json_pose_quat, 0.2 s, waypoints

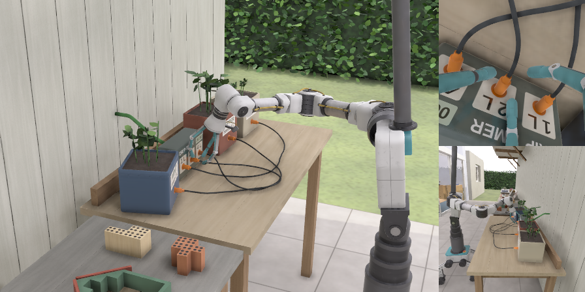R 767 -208 894, 39 -2 -92, 16 99 5, 46, tips 0 -30 199, 26 15 199, -25 15 199. Base. Camera 123 1872 1871, 24 -89 -39, -96 -27 1
{"arm": {"position": [0.767, -0.208, 0.894], "rotation": [0.197, 0.085, 0.977, 0.007], "gripper": 0.046, "thumb": [0.000, -0.030, 0.199], "index": [0.026, 0.015, 0.199], "middle": [-0.025, 0.015, 0.199]}, "base": [0.000, 0.000, 0.000]}

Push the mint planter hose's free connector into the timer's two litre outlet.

{"arm": {"position": [0.738, -0.207, 0.938], "rotation": [0.196, 0.085, 0.977, 0.006], "gripper": 0.050, "thumb": [0.000, -0.031, 0.199], "index": [0.027, 0.016, 0.199], "middle": [-0.029, 0.017, 0.200]}}
